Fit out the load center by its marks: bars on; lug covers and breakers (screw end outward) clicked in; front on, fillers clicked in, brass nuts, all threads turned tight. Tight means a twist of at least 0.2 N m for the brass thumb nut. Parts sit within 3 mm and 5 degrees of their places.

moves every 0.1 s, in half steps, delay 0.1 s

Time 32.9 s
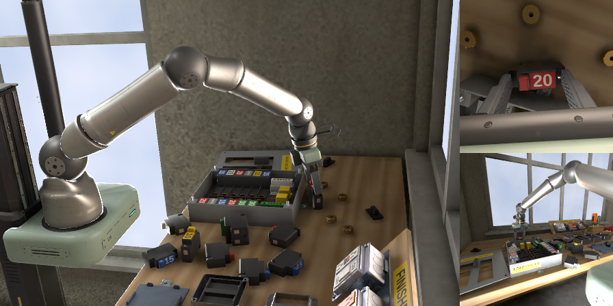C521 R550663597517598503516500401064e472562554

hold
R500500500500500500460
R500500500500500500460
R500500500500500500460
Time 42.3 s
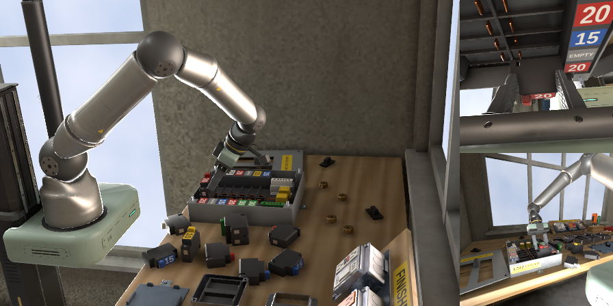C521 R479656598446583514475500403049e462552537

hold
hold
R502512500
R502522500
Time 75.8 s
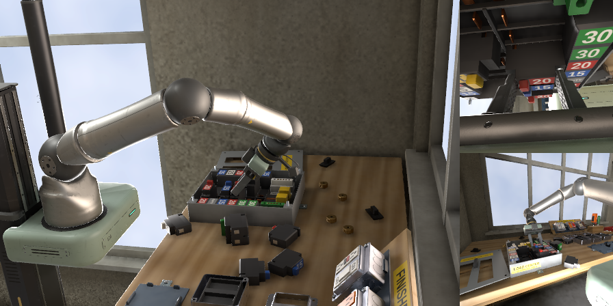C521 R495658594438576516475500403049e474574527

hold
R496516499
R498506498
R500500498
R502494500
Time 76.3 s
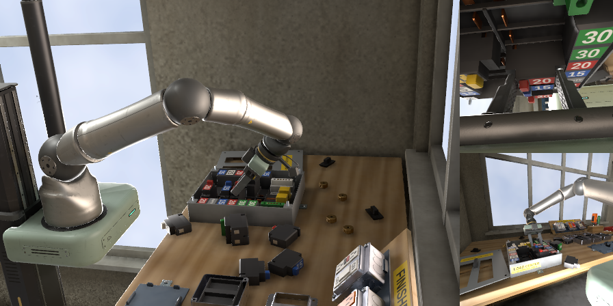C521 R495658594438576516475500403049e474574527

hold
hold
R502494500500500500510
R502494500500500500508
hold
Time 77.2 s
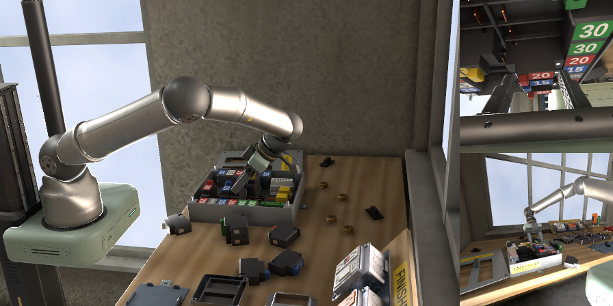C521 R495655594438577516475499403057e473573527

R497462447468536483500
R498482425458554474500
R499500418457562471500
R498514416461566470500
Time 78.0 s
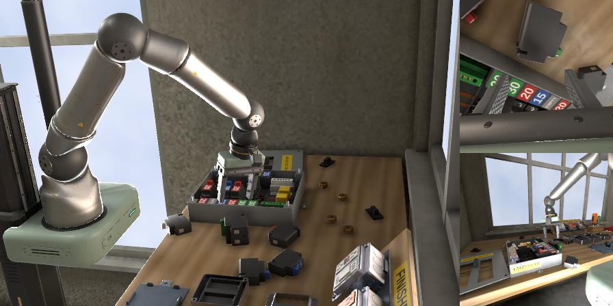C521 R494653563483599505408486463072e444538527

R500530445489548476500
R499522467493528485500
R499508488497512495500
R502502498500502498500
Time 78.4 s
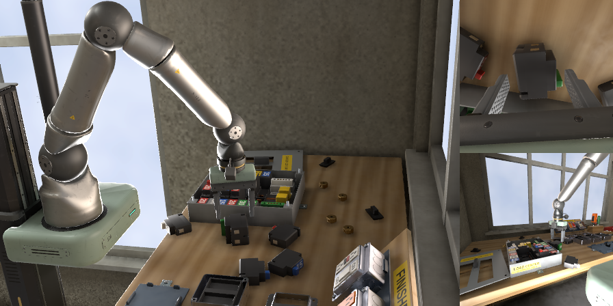C521 R494658552500600500400500494072e437532532

hold
R500500500
R500510500
R502530500
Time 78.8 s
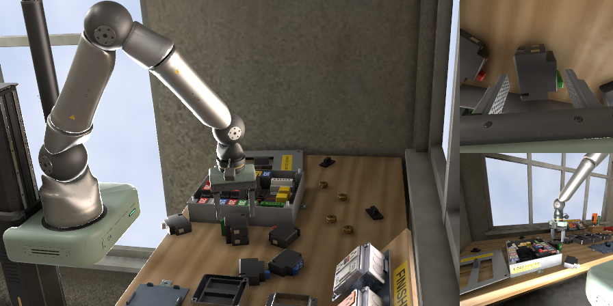C521 R494658552500600500400500494072e437532532

R502540502
R500536502
R498522500
hold
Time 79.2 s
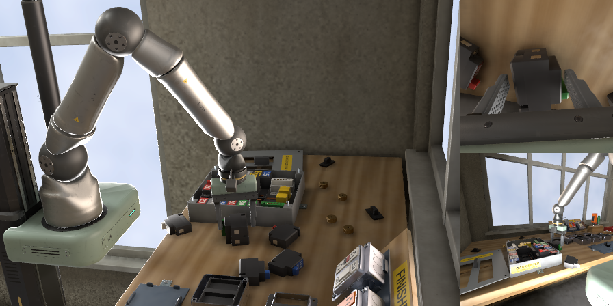C521 R494666553500600500400500494072e442536531

hold
R500500498498500500460
R500500500498500500460
R500500500500500500460
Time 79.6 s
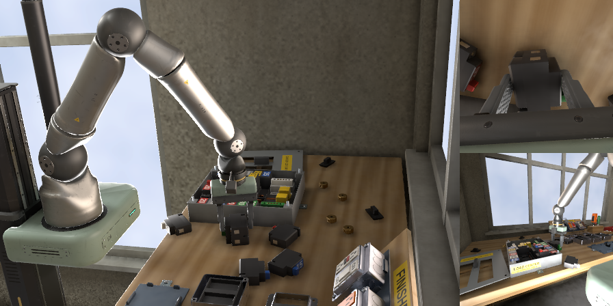C521 R494667552500600499400500494057e443536532

R500500500500500500490
R500500500500500500490
R500500500500500500490
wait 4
R501482494500508500500
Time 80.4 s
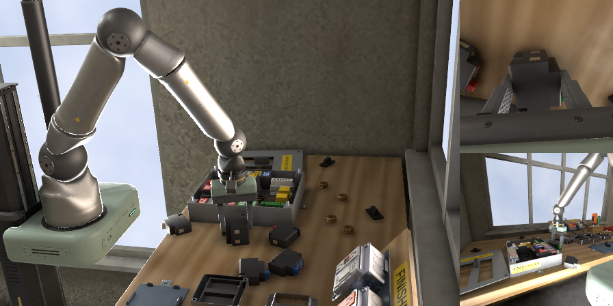C521 R494667552500600499400500494057e443536532

R501466485500522500500
R503468469500546500500
R504480452500568500500
R505490446500578500500
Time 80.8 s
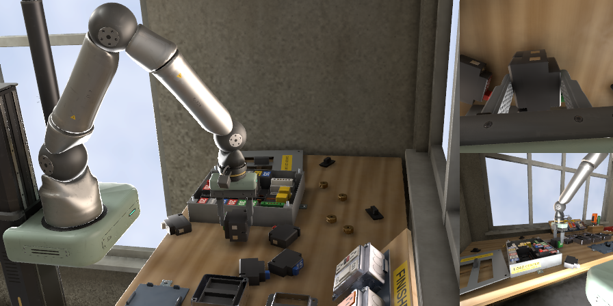C521 R495661547500600499402500520057e439533532

R503496448500576500500
R503506458500560500500
R502510471500540500500
R501508487500520500500
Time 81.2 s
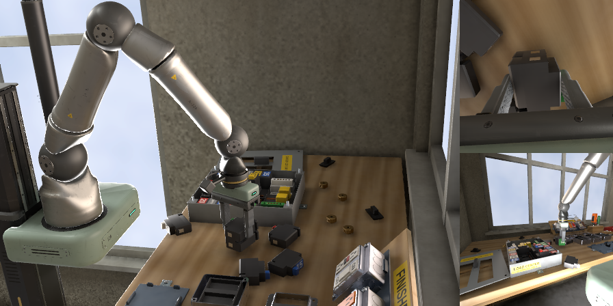C521 R495661537499600500425500566057e438533532

R501502496
hold
R500498500500500500500
R500500500
R500508500
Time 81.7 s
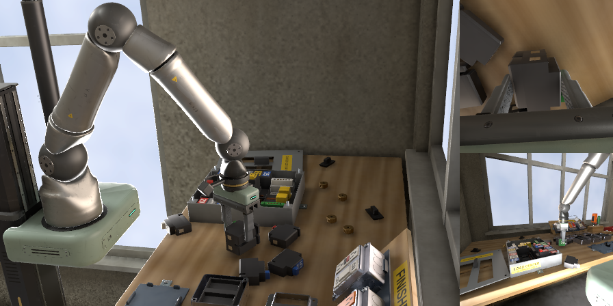C521 R495662536499600500428500570057e439533532

R498518500
R498520502
R500516502
R500508500
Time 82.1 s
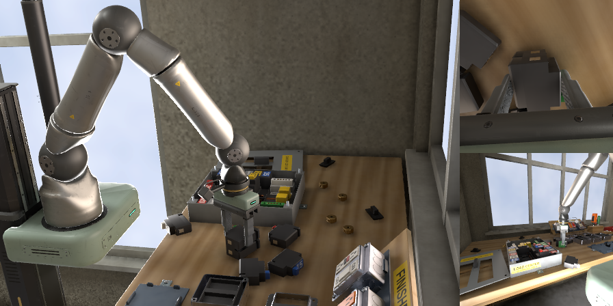C521 R495666536499600500428500570057e441535532

hold
R500500500500502500500
hold
R500500500500500500500
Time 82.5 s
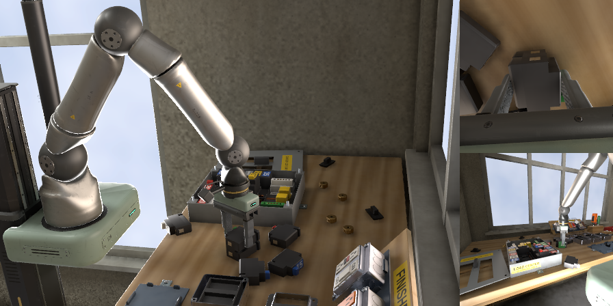C521 R495667536499600500429500570057e442535532

R500502500500500500515
hold
hold
hold
R500494500
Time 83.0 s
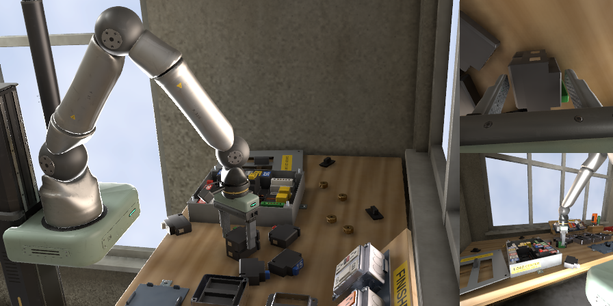C521 R495667536499600500429500570072e442535532

R500472500
R498448500498494498492
R497444505490472492500
R496454509481446486500
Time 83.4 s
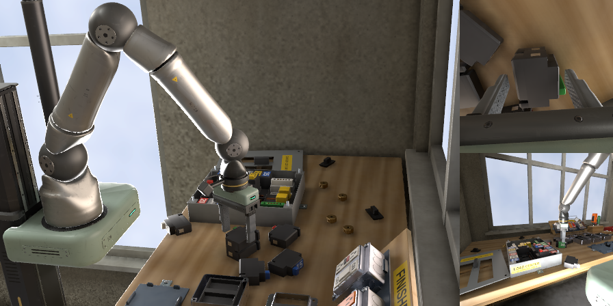C521 R495661536500600499428501569064e438532533

R494470510474432485500
R496484509468428486500
R496492509465428489500
R496496511461428492500
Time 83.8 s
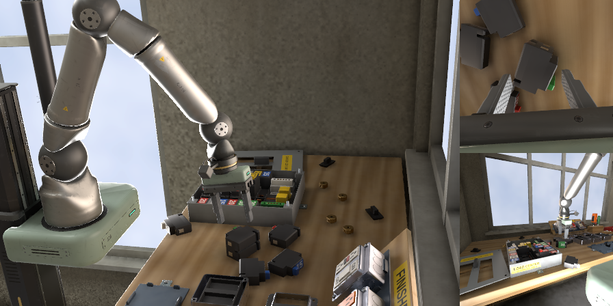C521 R494654538515597484405519526064e429526542

R496500509458430495500e494494538
R496504509456432497500
R495506507453436502500
R498508509452438504500
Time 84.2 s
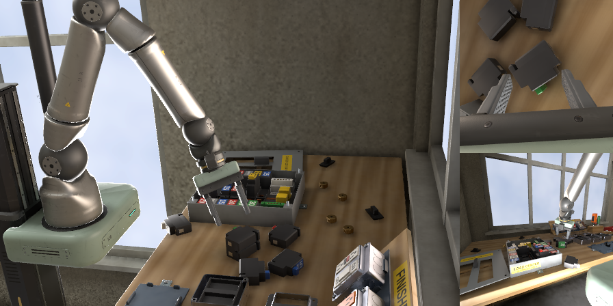C521 R493654540533589467408522467064e427524551

R500514508458450503500
R499516506468464503500
R499510504482480502500
hold
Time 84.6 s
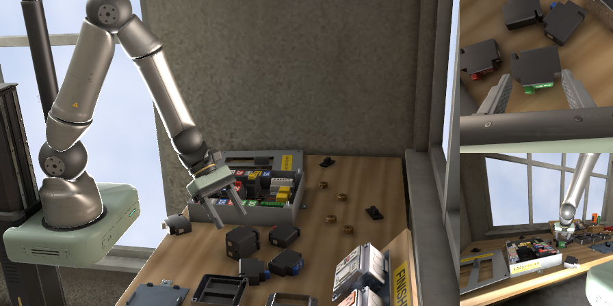C521 R492656542545578456428502431064e434527555

hold
hold
R500520500
R500540500498500502500
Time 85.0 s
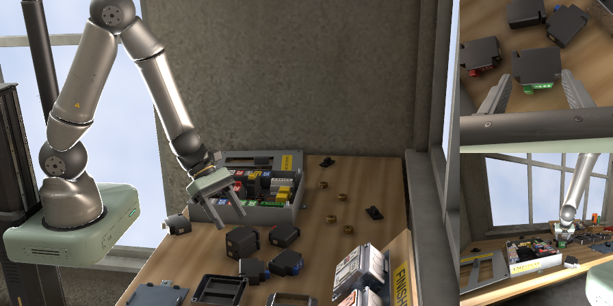C521 R492657542546577455430501429064e435527555

R502550500498500502500
R500548500
R500538500
R500528500
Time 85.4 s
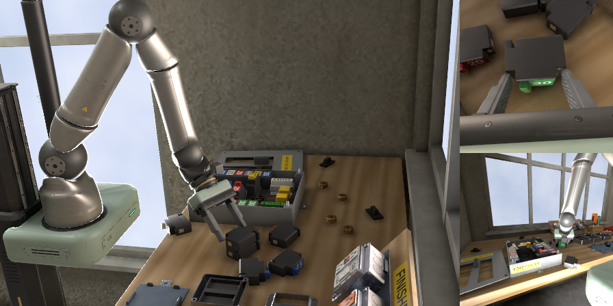C521 R492666542545577455430499429064e446534554

R500514500
hold
R500500500
R500500500500500500460
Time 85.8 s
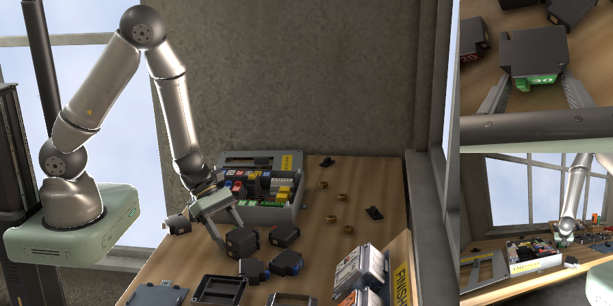C521 R492670542545577455430499429064e450537554

R500500500500500500460
R500500500500500500460
R500500500500500500490
R500500500500500500490
R500500500500500500490
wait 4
R500468502500500502500
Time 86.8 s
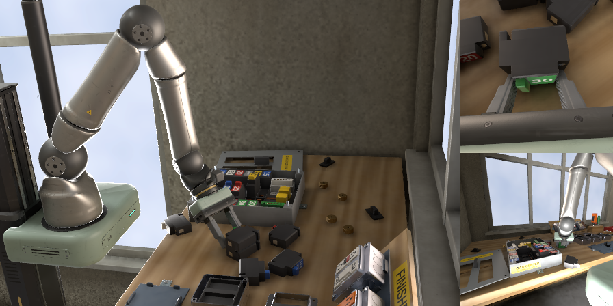C521 R492670542545577455430499429049e450537554

R501436506501500506500
R501428516503498516500
R506434527508496525500
R510434535510494528500e435468485
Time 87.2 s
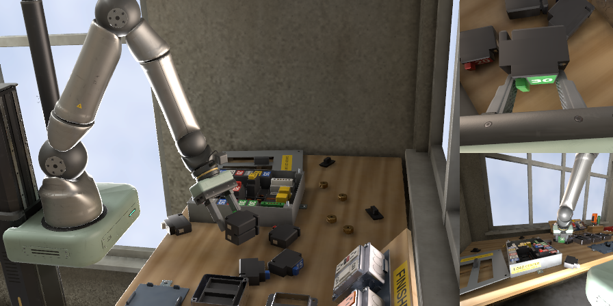C521 R493658544539582457431495428049e437529556

R511442541514492534500e464484465
R512458545517492539500e492498465
R514466552518490545500e516510468
R511468561522486553500
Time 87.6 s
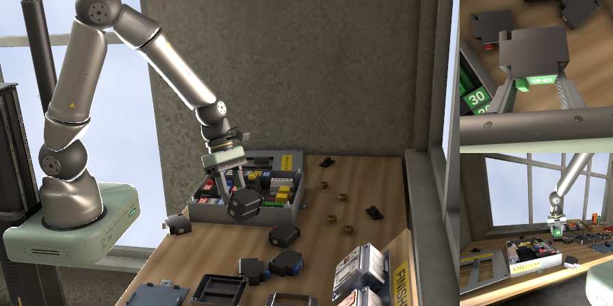C521 R495647554517593468438485423049e428525551

R513474567529486557500
R515480570531486557500
R515486570533486556500
R515490568535486556500
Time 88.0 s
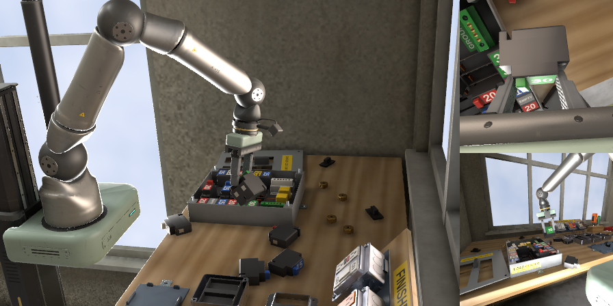C521 R498641567483598486452479415049e441532543

R515494566536486553500
R513500569536486553500
R515504566536488552500
R512510557532492542500
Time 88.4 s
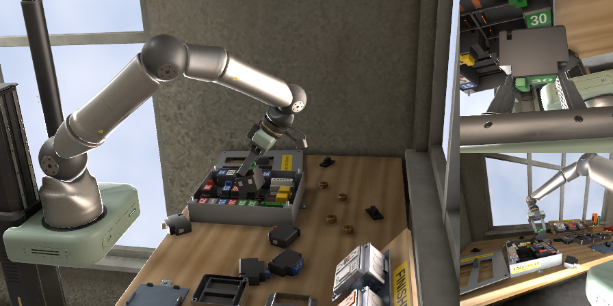C521 R501640582445583507470488406049e463552538

R509512541525496531500
R503508522514498517500
hold
R498500500
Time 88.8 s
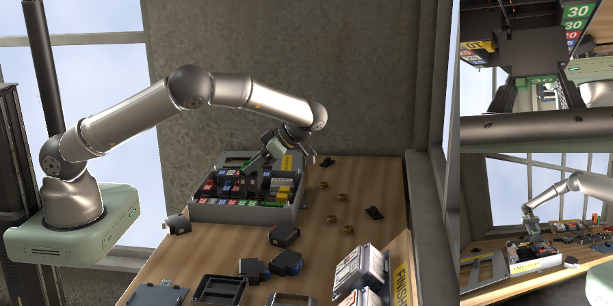C521 R503642592425564519475500403049e474569539

hold
R500504500
R500524500
R502544500
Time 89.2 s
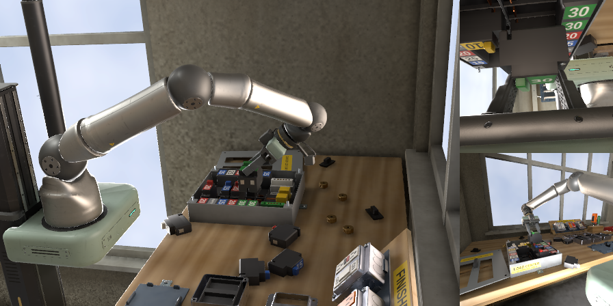C521 R503643592426564519475500403049e475569539

R502552500
R500552500502502500500
R500542500
R500534498
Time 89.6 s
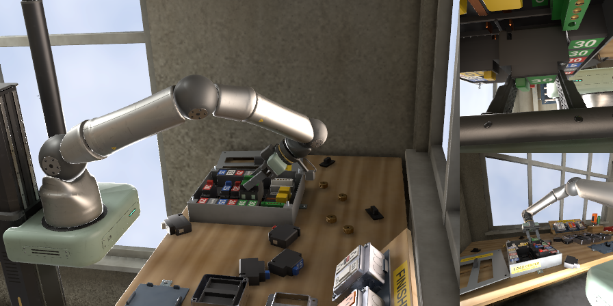C521 R503654592426564520475500403049e477575539

R496532501
R492528502
R492524502
R492522502
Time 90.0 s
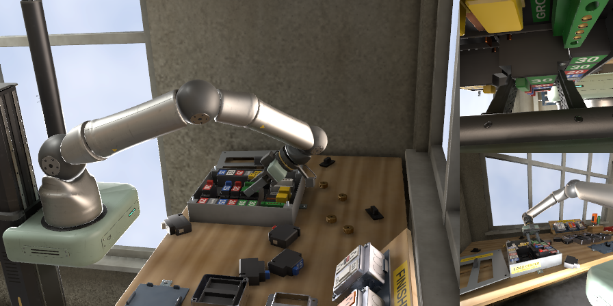C521 R503658592426564520475500403049e479578539

R496512501
R498504498
R500498498
R502494500
hold
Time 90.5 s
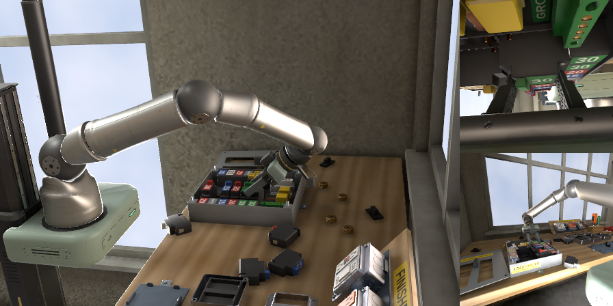C521 R503658592426564520475500403049e478578539

hold
R502494500500500498510
R502494500500500500508
hold
hold
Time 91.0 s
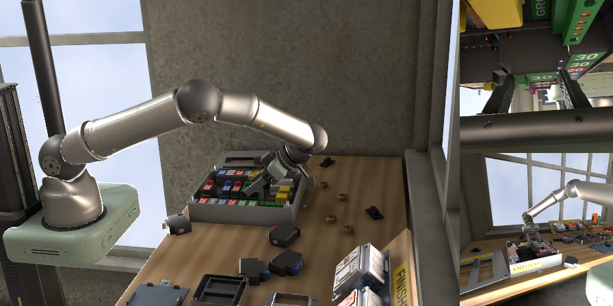C521 R504657592426564520475500403057e478578539

R500496498
R498472498
R494448493497502495507
R480438465488506482500
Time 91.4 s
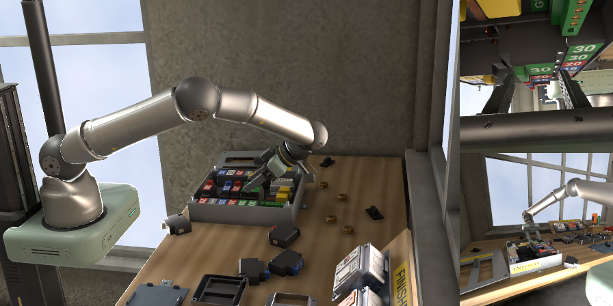C521 R503653591426565520474500403058e478576539

R470444437481510467500
R478462419474516457500
R497480413473520453500
R522500411475522450500
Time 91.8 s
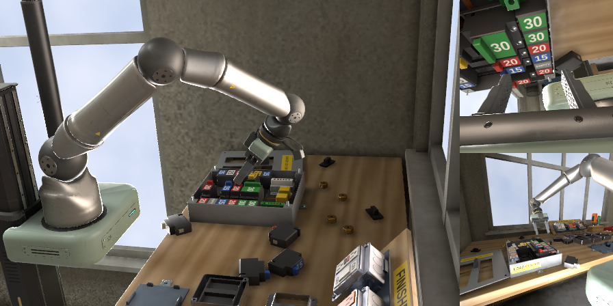C521 R499643577448585514464493407064e462553532

R541516415477522450500
R561538423479522451500
R571560433484520454500
R565576451488514466500
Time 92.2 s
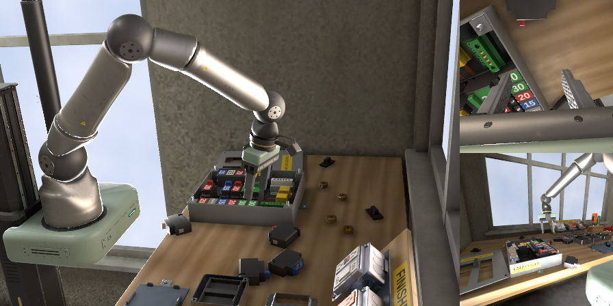C521 R509649559485599504446495416064e448540531

R547580471493508477500
R528568488495504489500
R511546495499502494500
R504522499
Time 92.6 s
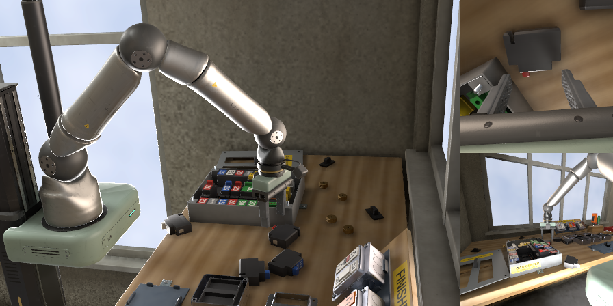C521 R518664553500600500441500419064e453545531

R498506500500500500500
hold
hold
R500522502
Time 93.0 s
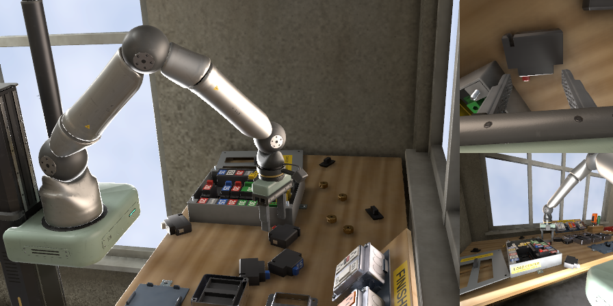C521 R518665553500600500441500419064e455546531

R500542502498498500500
R500542502
R500530502
R500516500
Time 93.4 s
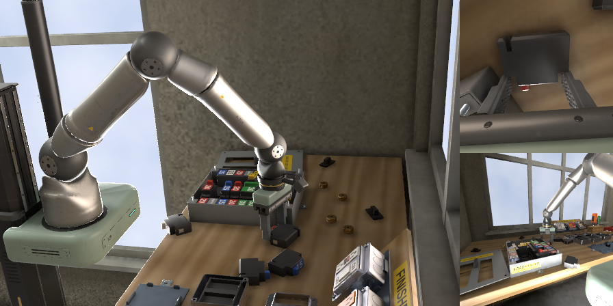C521 R518673554500600499442500419064e458549532

hold
hold
R500500500500500500460
R500500500500500500460
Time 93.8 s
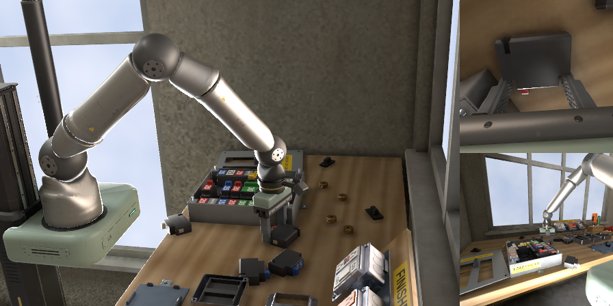C521 R518674554500600499441500419064e459550532

R500500500500500500460
R500500500500500500490
R500500500500500500490
R500500500502500500490
hold
R500500500500500500500
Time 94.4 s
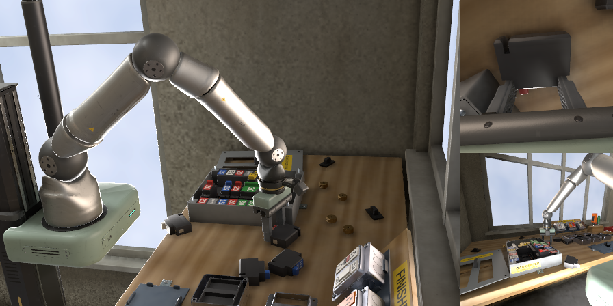C521 R518674554500600500441500419049e459550531

hold
hold
hold
R497484495500506500500
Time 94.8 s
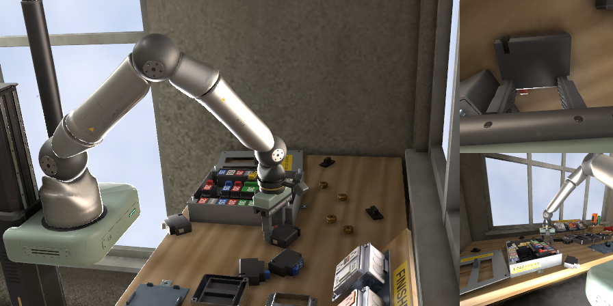C521 R518674554500600500441500419049e459550532

R490468490500516500500
R476468476500536500500
R463478463500556500500
R458488458500564500500
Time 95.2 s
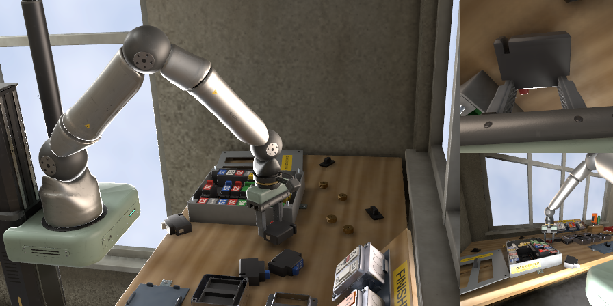C521 R514669550500600500426500433049e455546532

R458496460500562500500
R468506468500550500500
R478512476498534500500
R489510488498516500500
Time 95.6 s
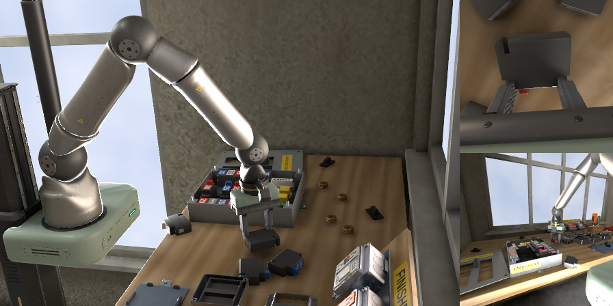C521 R506669542500600500405500469049e449541532

hold
hold
hold
R500508500
R500518500
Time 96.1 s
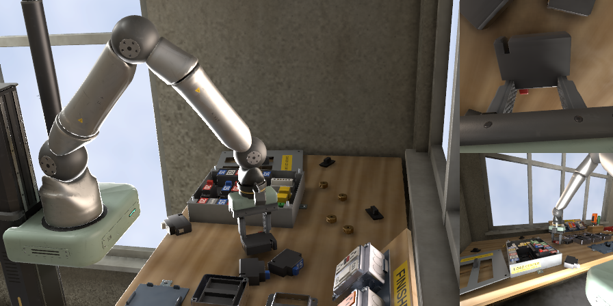C521 R505670541500600499404500473049e449541533

R500522500
R498518500
hold
hold
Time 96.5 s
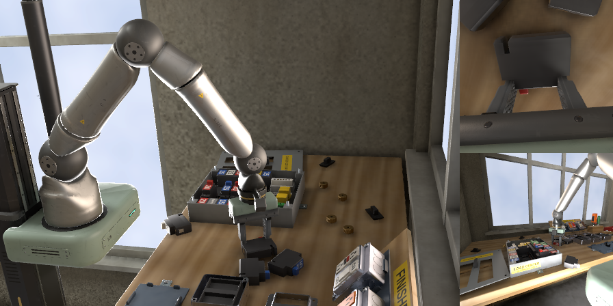C521 R505674541500600499404500473049e452543533

R502500500502500500500
hold
R500500500
R500500502500500500515
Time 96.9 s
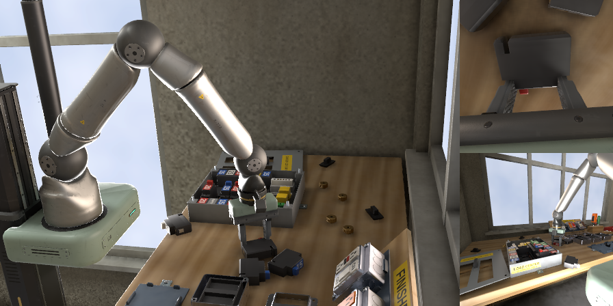C521 R505674541500600500404500473049e452543532

hold
R500500500
hold
R500498498498500498500
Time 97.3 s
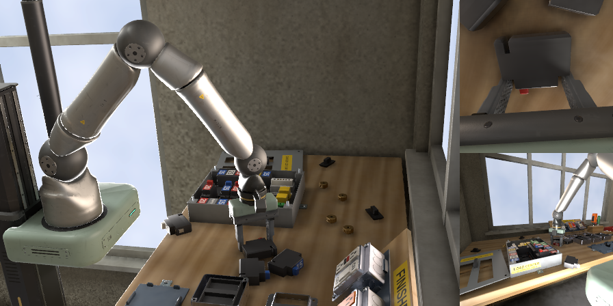C521 R505674541500600500404500473064e452543532

R500492498485500495500
R500484500470500492500
R500484502457500491500
R502488498452500488500
